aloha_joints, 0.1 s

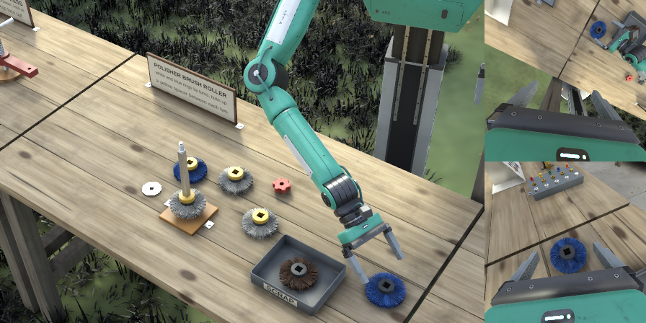R joints 43 16 -75 66 -121 21 -13, 670 55 80, 44 65 -62, 83 -56 0, 110. L joints 96 57 -84 122 99 -98 66, 475 251 486, 0 0 -100, 0 -100 0, 110. Torso joints 855. Camera 1862 149 1518, -69 -26 -68, -32 95 -3
[1.680, 0.999, -1.463, 2.133, 1.727, -1.707, 1.148, 1.00, 0.758, 0.280, -1.316, 1.156, -2.118, 0.370, -0.223, 1.00, 0.855]

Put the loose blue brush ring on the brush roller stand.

[1.680, 1.000, -1.463, 2.132, 1.727, -1.707, 1.146, 1.00, 0.766, 0.248, -1.337, 1.091, -2.058, 0.339, -0.278, 1.00, 0.855]
